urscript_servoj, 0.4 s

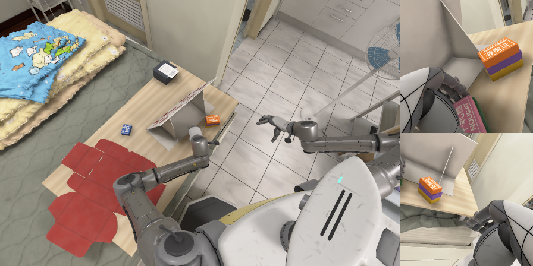R joints 6 93 -56 133 -1 -30 91, 428 -369 261, 3 13 -99, 99 15 5, 104, tips 9 -10 133, 25 111 135, 6 113 135, -11 113 131. L joints 40 27 -79 106 4 -75 91, 541 -22 159, 2 -12 -99, -100 9 -3, 73, tips 11 -5 134, 25 -94 136, 6 -94 136, -12 -94 131. Torso joints 801. Base. Camera 172 216 1140, 36 -24 -90, -35 -93 11
servoj([0.0988, 1.6295, -0.9769, 2.3186, -0.0156, -0.5232, 1.5919]) # right
rq_move(0) # right
set_thumb([0.009, -0.010, 0.133]) # right
set_index([0.025, 0.111, 0.135]) # right
set_middle([0.006, 0.113, 0.135]) # right
set_ring([-0.011, 0.113, 0.131]) # right
servoj([0.6980, 0.4674, -1.3829, 1.8498, 0.0749, -1.3051, 1.5860]) # left
rq_move(76) # left
set_thumb([0.011, -0.005, 0.134]) # left
set_index([0.025, -0.094, 0.136]) # left
set_middle([0.006, -0.094, 0.136]) # left
set_ring([-0.012, -0.094, 0.131]) # left
set_torso([0.801])
set_base([0.000, 0.000, 0.0000])

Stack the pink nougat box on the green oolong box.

servoj([0.0981, 1.6290, -0.9768, 2.3198, -0.0170, -0.5251, 1.5922]) # right
set_index([0.025, 0.113, 0.135]) # right
servoj([0.7401, 0.5378, -1.3503, 2.0444, 0.1429, -1.4365, 1.5758]) # left
rq_move(58) # left
set_thumb([0.010, -0.001, 0.134]) # left
set_index([0.025, -0.100, 0.136]) # left
set_middle([0.006, -0.100, 0.136]) # left
set_ring([-0.012, -0.101, 0.131]) # left
set_base([0.000, 0.000, 0.0001])
